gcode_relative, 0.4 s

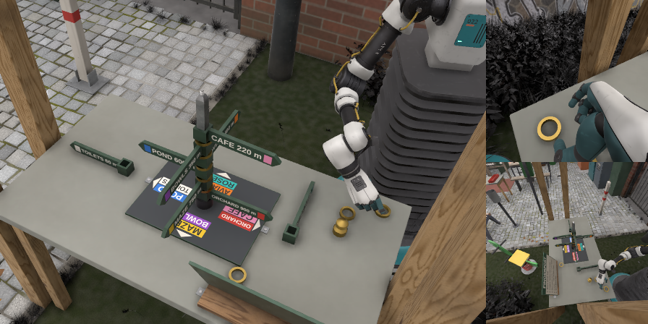R 441 -221 53, -20 53 -83, 94 35 0, 38, tips 14 10 115, 15 83 116, 6 43 74, -10 40 66, -21 39 60. Base. Camera 1387 -584 1187, -68 -4 -73, -11 99 4

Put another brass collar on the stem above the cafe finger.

G91 G1 X-8.6 Y22.9 Z-37.1 A-0.3 B0.1 C-0.2 S38.2
